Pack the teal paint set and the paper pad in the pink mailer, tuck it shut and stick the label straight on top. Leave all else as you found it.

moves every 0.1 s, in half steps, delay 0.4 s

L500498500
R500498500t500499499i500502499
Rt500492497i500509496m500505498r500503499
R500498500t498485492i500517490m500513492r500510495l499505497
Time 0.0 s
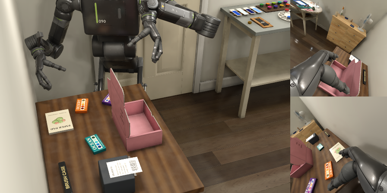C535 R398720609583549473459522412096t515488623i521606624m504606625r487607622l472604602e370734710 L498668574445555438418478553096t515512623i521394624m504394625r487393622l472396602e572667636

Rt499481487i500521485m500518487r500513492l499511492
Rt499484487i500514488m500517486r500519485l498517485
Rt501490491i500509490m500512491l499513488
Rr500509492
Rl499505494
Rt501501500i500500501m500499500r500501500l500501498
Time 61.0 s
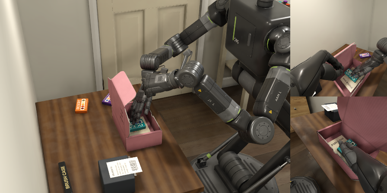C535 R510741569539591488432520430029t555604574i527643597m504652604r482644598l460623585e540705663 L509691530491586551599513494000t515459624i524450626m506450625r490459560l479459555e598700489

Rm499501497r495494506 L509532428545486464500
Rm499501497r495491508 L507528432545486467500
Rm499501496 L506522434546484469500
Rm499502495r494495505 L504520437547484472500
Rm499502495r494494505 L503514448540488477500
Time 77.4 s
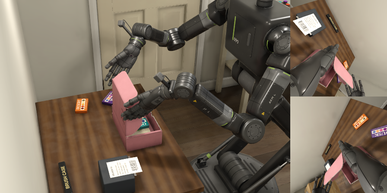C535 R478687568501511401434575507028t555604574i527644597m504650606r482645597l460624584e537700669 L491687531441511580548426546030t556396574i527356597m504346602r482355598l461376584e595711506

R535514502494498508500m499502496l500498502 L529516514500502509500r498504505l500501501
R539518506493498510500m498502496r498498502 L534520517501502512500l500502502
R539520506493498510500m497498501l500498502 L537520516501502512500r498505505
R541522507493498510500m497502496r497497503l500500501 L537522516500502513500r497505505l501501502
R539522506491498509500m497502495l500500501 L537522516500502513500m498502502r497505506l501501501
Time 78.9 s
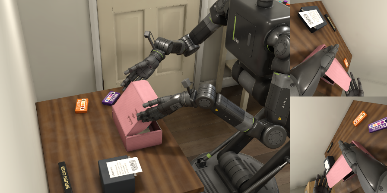C535 R499700570499504400417556503030t555604574i527644597m504654600r482646595l460621587e560714680 L509699541438504579564444553029t556396574i527356597m505348603r482354596l460377585e624725515

R523530503494498508500m499500500 L519530512502502510500m498504504r499508508
R518522500495498506500m499498502l499502496 L513524511m498498497
R510512498m498499502r499493507 L505514507503504504500
R504506496m498498503l499502497 L501506507m497495493r500506506
Rm497497503r500493508 Lm497495493r501506506
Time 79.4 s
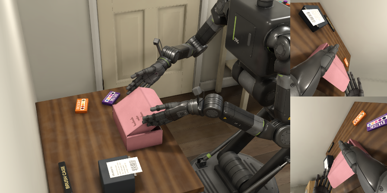C535 R505707573499500400412548501030t555604574i527644597m506655601r481647595l461621588e569716683 L515706543438501579569453554029t556396574i527356597m504349605r481354597l460377585e635726517

Rm497497503r500493508 Lm497495493
Rm497497503 Lm497496492
R503496495497496496500r500493508 L498498504505502498500m497496492r501506506
R500488496499496493500m496498502r500493508 L496490503504502496500m497497493
R495480502500496491500 L496480498506502492500m497498495r501506506
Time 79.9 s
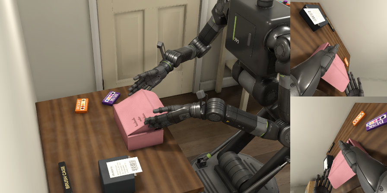C535 R507710573498499400410544501030t555604574i527644597m506654601r481646596l461621588e573718684 L517709544439499579571456555028t556396574i527356597m505350606r481355598l460377585e638726517

R490472515499498488500m496498502r501493507 L498472490507502490500
R494474530503496490500r501492507 L500470478503506490500m502501503r500506506
R504482542506492496500m499500500r500496504 L505476467494512495500r499506506
R521496544513486506500m502501499r500497503 L502480465481520497500m502502505
R540504537519482516500m502502498r500504495e490440571 L494484472468526497500m501503504r499498498
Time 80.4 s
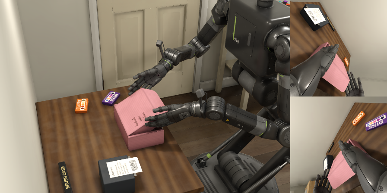C535 R506708574499500400412547501029t555604574i527644597m505653602r482644599l461621588e571717684 L517708544438500579570453554031t556396574i527356597m502345597r483356598l460377585e637726518

R553510528525478521500r500506494 L484484483458532499500m501501502r500495495
R559512525530474526500r500506494 L475488488455536500500r500494495
R560512519531470528500 L470490489455538500500r500496496
R561510512532468529500 L464494491453538501500
R557510502533466532500 L462498495453538501500
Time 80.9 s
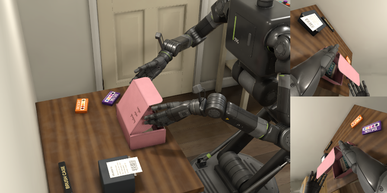C535 R511706583508511401410544498029t555604574i527644597m504653602r483640602l461621588e567703700 L517703537451515586575457551029t556396574i527357597m504348602r483360602l460377585e629718499

R555508493537464534500 L458502499453538501500r500501500
R546506487536462536500 L460506505453538501500r500501500
R540504482536460536500 L464510514453538501500r500497496
R536504477536460536500 L471512522453538501500
R533504474536458536500 L480514528453540501500
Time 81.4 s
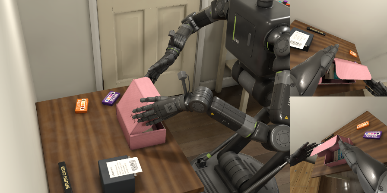C535 R527710587526541412404523482030t555604574i527644597m504653602r482645598l460621588e562692708 L510703536479549584589475537030t556396574i527357597m505347602r483358601l460377585e611705488

R529504477534458535500 L489516532453540499500r499496495
R529506481534458535500 L497520532455538500500
R529506487534458535500 L502528528458536499500
R529506490534458535500 L505536522462532499500
R525506495529464528500 L505546516471524499500
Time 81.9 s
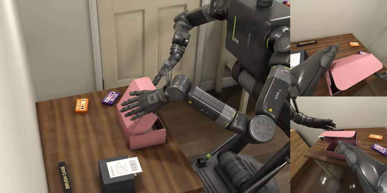C535 R536713583533573441411503454030t555604574i527644597m504654602r483645598l460621588e549690700 L503707539504579561598485512030t556396574i527357597m505347602r483359602l460377585e593695488

R518504495522474520500 L506556510485514499500
R512502499513484513500 L509562504494506499500
L510560503r500497496
L510554503t499499500
L506544501
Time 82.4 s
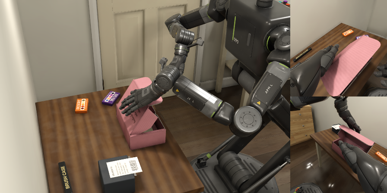C535 R542716582525593473431498427030t555604574i527644597m504654602r483645598l460621587e539690689 L504717544518593531598485491030t556396574i527357597m505347602r482358602l460377585e586693492

L504532500
L504522500
L504512502t501500500
R501498498500498500500 Lr499498497
Lt499500500r499498497
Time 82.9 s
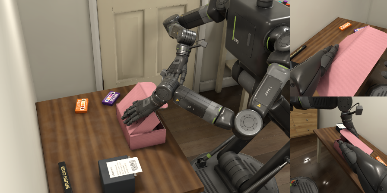C535 R543716582522595479435498424030t555604574i527644597m504654602r483645598l460621587e538690688 L505729544518594530598484489029t556396574i527357597m505347602r483358602l460377585e589697493

Lr499498497
R502498501l500502497 Lr499502501
R502498501 Lt501500500r498499496
R496494494
R489492486500502500500
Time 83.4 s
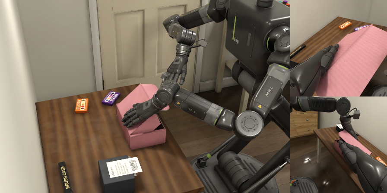C535 R543716582522595479436498424030t555604574i527644597m504654602r483645598l460622587e538689688 L505732544517594529598485490029t555396574i527357597m505347602r483356599l460377585e590698493

R482494478e484496479 Lt501500500r500500499
R478500478500502500500 Lr501501503
R478510482 Lm499500501
R480520490 Lt499500500
R480522495r499500499
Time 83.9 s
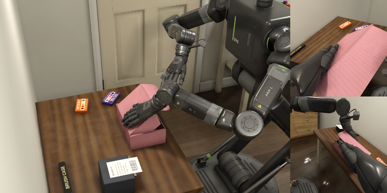C535 R542715581523595478435498424030t555604574i527644597m504654602r483645598l461621587e537690686 L505732545518594530598485490030t556396574i527356597m505346601r481355595l460377585e590698493

R479522494 Li499501500m500501501r500500501
R477520493 Lt500500501m500503503
R477520493 Lt499500501
R481516493r497502499 Lt500500501m501501500
R485514495 L504502500499500502500i500499500m501500499r501500500
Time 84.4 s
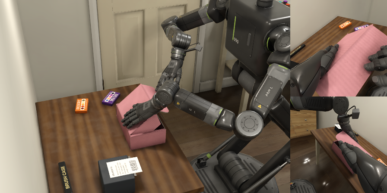C535 R536719577522595478435498424030t555604574i527644597m504654602r484644598l461621587e536690683 L505732544518594530598485490030t556396574i527356597m504346602r482355597l460377585e590698493

R495520497r496502498 L508508502496500507500m501500500
R504530500 L513516504496502513500t499500500i500500501m500501501
R510538503r495502497 L517520506493502519500t501500500
R512540504 L517524506494502521500t500500499i501500500
R509532504 L514524507494502521500r501501501
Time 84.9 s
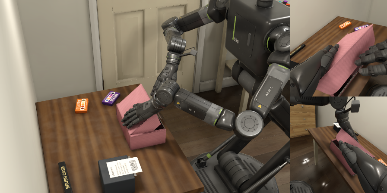C535 R531723575522595478435498424030t555604574i527644597m504654602r484644599l461622587e537691683 L506732545517594529598486490030t556396575i526356596m504346601r482355597l460377585e591699493

R505520503r495502496 L509524504493502519500i501500500r501502501l500501501
R504512502 L506522505493500519500t499500500i500501501m501502503r501502501
R504510502r496503495 L504524504493500519500t502501500i500501501r501501500
R504508502r496504494 L504524502494500517500i500502502m501503503r501502501l500501501
R504504502r497505493 L504524502495502515500t503501501m501503503r500500498
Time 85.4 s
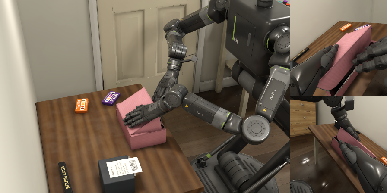C535 R533732576522595478435497424030t555604574i527644597m504654602r483643600l461622587e540695684 L507737545500597524599502490031t555396574i527355595m504345600r482354596l460376584e599703492

R502500501r497505491 L504518502t503501501r500500498
Rr498506491 Lt501500501m501502503r500499497
Rr499506490 Lt497499501i500501501m501503504r501498496
Rr499505491 Lt498499501r501497494
Rr499506491 Lr501497494
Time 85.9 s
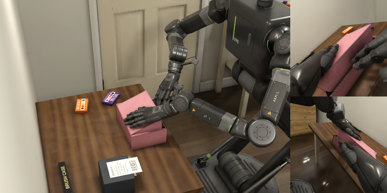C535 R535734576523595479435499424030t555604574i527644597m504654602r481641602l461622587e541696684 L506741545484597519598518489030t557397574i527356596m504347601r482355597l460378585e605707493

R503494499 Lt497499501r500496492
R512490504r499506493 Li500501502r499498497l500501501
R513480511r499506494 Lr499500499
R510468521r499504496 Li500502502l500501502
R500458527r501500503 Lt499500500i500503503r500501500l501501502
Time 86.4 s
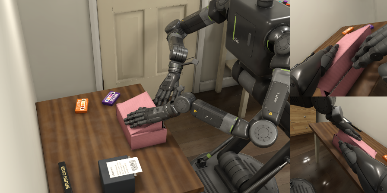C535 R535734576523595479435499424030t555604574i527644597m504654602r482642597l461622587e541696684 L506741545484597518598518489030t556396574i527356596m504346601r483354596l460377585e605707493

R488450530r501498505 L504508500499500497500r500501501l501500501
R474452525r501498504 Li500502501m502503504r500500499
R464460518r501497504 Lm502503504l500501502
R456476503r501498503l499501499 L504508502i500501501l500501500
R450492493 Li500500501m501504504r500501500l500503503
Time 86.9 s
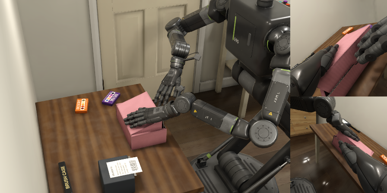C535 R537729580522595478435498424030t555604574i527644597m504654602r481649591l461622586e541693688 L506741545483597518598519489029t555396575i527356597m504346602r482355597l460377586e605707493

R457506488l499501498 L504504500m501505505r499500498l499500500
R473518491l500502497e495500493 L508496497501502494500i500501502m501504504l499499499
R491526496l500501498e501504498 L512484495501502489500t501500500m501503502r499500497
R503530499 L516466490503500486500t501500500i500501501r499499497
R510532503 L516452486504500484500t501500500i500500499r500499496
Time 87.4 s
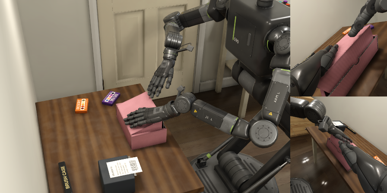C535 R526722583522595478435498424030t555604574i527644597m504654602r482645597l460623586e538687689 L506741545483597518598519489029t554396574i527357597m505347603r483355598l461378586e606707493

R510532503l500502498 L517444484503502486500m499499499r500499500
R512534504l500501498 L514450476495508491500m499498498r500500502
R510536503 L513458464484516501500t501500500i500499499m499498498r500501503
R508532502r499498502 L511466452470526512500m500498498r500501501
R506530501 L508472444457534519500t499500500
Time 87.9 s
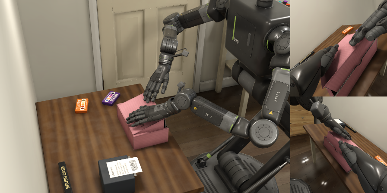C535 R524728582522595478435498424030t555604574i527644597m504654601r483646596l460622586e539689690 L509735543492598520599511489027t556396575i527358598m506350605r482355595l460377585e603703489

R504524500r499498503l499501497 L508476439449540522500
R504518500l499502496 L507476436446542524500
R503504499r500497504l499502496 L505478440446542523500
R502490501l500502497 L504480442447542521500
R497476501l500499500 L503480444446542520500
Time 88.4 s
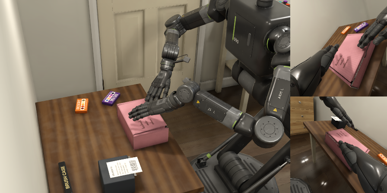C535 R526736582522595478435497424030t555604574i527644597m504654601r482646596l461621587e542692690 L512726532488599499594511468029t555396574i527356596m505347602r482355597l460377585e605694480

R490464502502500496500r500497503 L505482449446542520500
R478456505501500494500r500500499l500499500 L503482453446540518500
R466456510503500490500r500502498l499504495 L502484454445540517500
R454456511504500488500 L503484459444540515500
R447458512504500487500 L503486462444540515500
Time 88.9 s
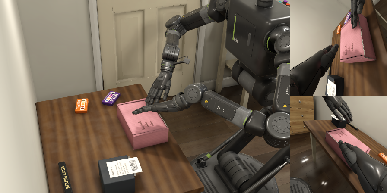C535 R526735582522595478435498424030t555604574i527644597m504654601r482644599l461620589e541691690 L512721516463586464574504433029t555396574i527356596m505347602r482355597l460377585e612684472

R446460514504500487500 L503490463446540514500
R446462514505500485500 L502492465445540513500
R447462512504500487500 L502494470445540511500
R450466511504500487500 L503496472445540511500
R459470511504500488500 L504500473446540509500
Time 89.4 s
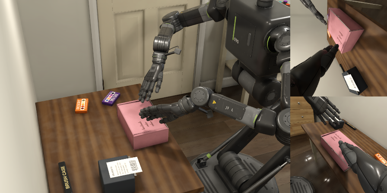C535 R516725585531593481435506424030t555604574i527644597m504654602r482645598l460621588e535683689 L512716504437557447548475416029t555396574i527356596m505347602r482355597l460377585e617677467

R470476507502500492500 L503502475446538509500
R484486505 L503504477447538507500
R494494504 L504508478445538507500
R501498503500500500500 L505510476445540507500
R502498501 L507514477445542507500
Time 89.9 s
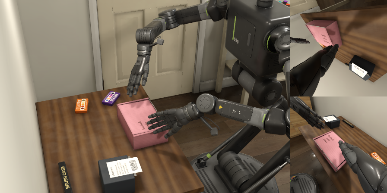C535 R505717587541590484436516425030t555604574i527644597m504654602r482645598l460621588e531679685 L511714498418529452526443422029t555396574i527356596m505347602r482355597l460377585e621672465

L506518474444542506500
L507522477445544504500
L508524475446542505500
L510524476447542503500
L510524480454536502500
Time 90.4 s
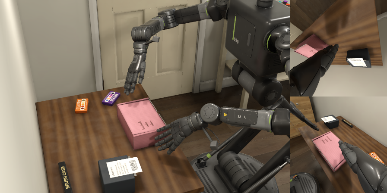C535 R503715588542589484436517425030t555604574i527644597m504654602r482645598l460621588e530679685 L512717492403505478507412454029t555396574i527356596m505347602r482355597l460377585e625666463

L507516486468528502500
L505510494482516500500
Rl500499500 L503502499491508500500
hold
hold
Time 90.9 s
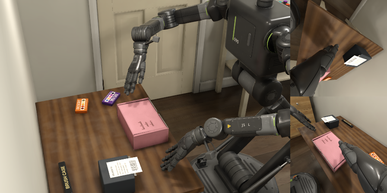C535 R503715588542589484436517425030t555604574i527644597m504654602r482645598l460621587e530679685 L513722488400499508500400491029t555396574i527356596m505347602r482355597l460377585e626662462

Rl499504495
hold
hold
R501498503
R500500504
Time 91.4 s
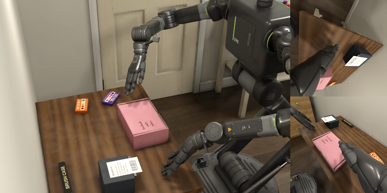C535 R503716588542589484436517425030t555604574i527644597m504654602r482645598l461619590e530679685 L514724487401500516500400500029t555396574i527356596m505347602r482355597l460377585e625661462

Rl500502497
hold
hold
Lt501500500i500500501
Lt511507504i498505506m499507508r500502502
Lt523531520i494516516m499546524r501520515l501507506
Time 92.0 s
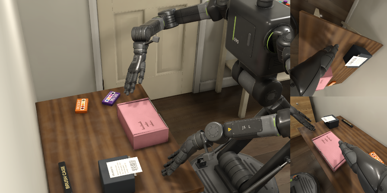C535 R503716588542589484436517425030t555604574i527644597m504654602r482645598l460621588e531679685 L514724487401500516500400500029t555396574i527356596m505347602r482355597l460377585e625661462

Lt514561537i491525520m500591508r504572519l507543519
Lt480583544i491531519m502594467r507597485l516576500
Lt441583529m502556450r506573455l517570468
Lt446556511i498512506r503530452l505537460
Lt466526499m501502488r501505476l506507474
Lt490511497r500500493l503500492
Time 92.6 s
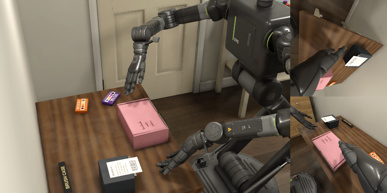C535 R503716588542589484436517425030t555604574i527644597m504654602r482645598l461620588e531679685 L514724487401500516500400500026t576440604i519377615m504422621r485408619l466406602e625661462

Lt497505498r500500498l502500496
hold
Lt499501500
hold
hold
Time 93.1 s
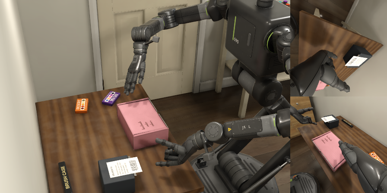C535 R503716588542589484436517425030t555604574i527644597m504654602r482645598l461620588e531679685 L514724487401500516500400500069t516510624i516394624m506456575r490460567l478461562e625661462

hold
L500500500t500490502i499511502
L496502500t500488502i499516502
L492506498t500486501i500515501
L489510499t500489500i500511500
L489512499t500491500i500511500
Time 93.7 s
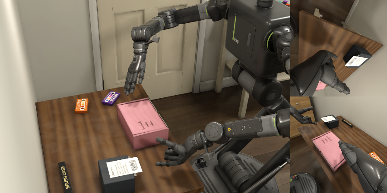C535 R503716588542589484436517425030t555604574i527644597m504654602r482645598l461621588e531679685 L514724487401500516500400500072t515513623i516394624m507456575r490460566l479461560e625661462

L487512498t500490500i500511500
L487512498t500490500i500511500
L487514498t500491500i500512500
L487512498t500491500i500506500
L488512496t500491500i500505500
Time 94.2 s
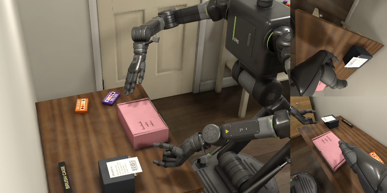C535 R503716588542589484436517425030t555604574i527644597m504654602r482645598l461621588e531679685 L511726486401500516500400500041t515493625i515418626m507456575r490460566l479461560e622663462

L487512498t500500499i500504499
L487514498t500494498i501510498m500500498r500500499l500500499
L487512498t500496500i500501500m499500500r501500500l500499500
L487512498t500493499i500504499m500500499
L492508498t500501501i500496501m500500501r500500501l500500501
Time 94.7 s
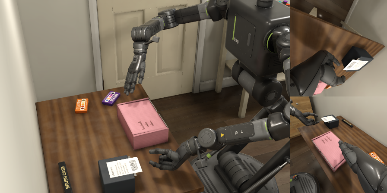C535 R503716588542589484436517425030t555604574i527644597m504654602r482645598l461621588e531679685 L508730485401500516500400500021t515479625i515430626m507456575r490460566l479461560e619665463

L496506498t500500501
Lt500500501
Lt500499500i499499500
hold
hold
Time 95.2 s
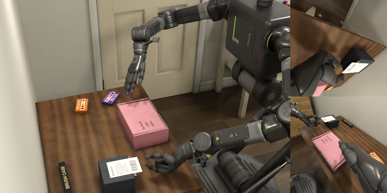C535 R503716588542589484436517425030t555604574i527644597m504654602r482645598l461621588e531679685 L505733484401500516500400500014t515475624i516435625m506456574r490460566l478461560e616667464

L497496501t500498500i500501500
Rl500499500 L493496501t500493499i501506499m500500499r500500499l501500499
L487498498t500497500i500502500m499500500r500499500l501500500
L482498496t500496499i500503499m500500499r500500499
Rl499504495 L478498496t501491498i501509498m500500498r500500498l500500498
L478496496t500499500i500501500m501500500r500501500l500500499
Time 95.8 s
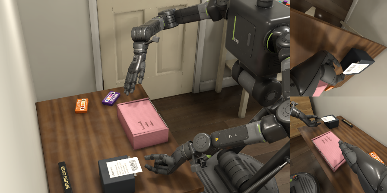C535 R503716588542589484436517425030t555604574i527644597m504654602r482645598l461621588e531679685 L504734484401500516500400500013t515473625i515434625m506456575r490460566l478461560e615667464

L479498497t500494499i501505499m500500499r500500499l500500499
L479496497t499505501i499495501m500500501r500500501l500500501
L484498496i499496501
L490496497500498500500
Lr500500501
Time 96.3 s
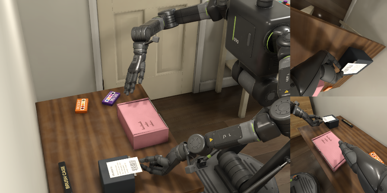C535 R503716588542589484436517425030t555604574i527644597m504654602r482645598l461620588e531679685 L498734483401500516500400500002t516465623i516440624m507456573r490460565l479461559e609666466

hold
hold
Lt500495500i500504500
hold
Li500504500
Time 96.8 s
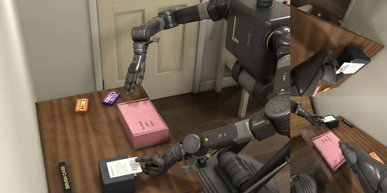C535 R503716588542589484436517425030t555604574i527644597m504654602r482645598l461621588e531679685 L496734482401500516500400500008t515469624i515437625m507456574r490460566l479461559e607665466

Lt500496500i500504500
Li500504500
Lt500496500i501505500
Lt500496500i501505500
Lt500496500i501505500
Lt500496500
